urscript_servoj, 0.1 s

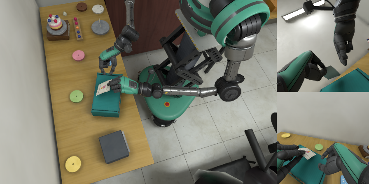R joints 53 21 -72 100 12 -71 100, 520 67 943, 19 42 -89, 96 -28 8, 7, tips 15 32 124, 15 63 126, 7 44 74, -10 40 66, -21 39 59. L joints -2 30 -17 105 -8 5 36, 533 144 958, 77 -36 -53, -48 22 -85, 0, tips 15 -40 123, 17 -50 125, 7 -45 63, -10 -43 56, -22 -42 51. Torso joints 330. Base. Camera 602 552 1792, -20 -36 -91, -93 36 6
servoj([0.9223, 0.3674, -1.2555, 1.7399, 0.2080, -1.2443, 1.7400]) # right
rq_move(238) # right
set_thumb([0.015, 0.032, 0.124]) # right
set_index([0.015, 0.063, 0.126]) # right
set_middle([0.007, 0.044, 0.074]) # right
set_ring([-0.010, 0.040, 0.066]) # right
set_little([-0.021, 0.039, 0.059]) # right
servoj([-0.0370, 0.5311, -0.2935, 1.8402, -0.1409, 0.0949, 0.6208]) # left
rq_move(255) # left
set_thumb([0.015, -0.040, 0.123]) # left
set_index([0.017, -0.050, 0.125]) # left
set_middle([0.007, -0.045, 0.063]) # left
set_ring([-0.010, -0.043, 0.056]) # left
set_little([-0.022, -0.042, 0.051]) # left
set_torso([0.330])
set_base([0.000, 0.000, 0.0000])

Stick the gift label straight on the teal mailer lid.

servoj([0.9222, 0.3666, -1.2557, 1.7389, 0.2080, -1.2440, 1.7398]) # right
set_index([0.015, 0.062, 0.126]) # right
set_middle([0.006, 0.044, 0.074]) # right
set_little([-0.022, 0.039, 0.059]) # right
servoj([-0.0400, 0.5230, -0.2895, 1.8369, -0.1417, 0.0977, 0.6187]) # left
rq_move(254) # left
set_thumb([0.016, -0.049, 0.121]) # left
set_index([0.019, -0.038, 0.120]) # left
set_middle([0.007, -0.045, 0.062]) # left
set_ring([-0.010, -0.043, 0.055]) # left
set_little([-0.021, -0.041, 0.051]) # left
